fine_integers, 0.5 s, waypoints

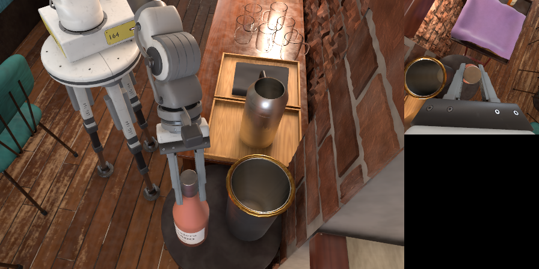R 731 -65 1091, 46 -22 -86, -42 -91 0, 30. Camera 917 -174 1580, -47 34 -82, 58 82 1
73122,-6519,109090,28551,-6268,7831,2968

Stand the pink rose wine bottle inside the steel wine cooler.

73060,-6542,117905,28534,-6276,7871,28
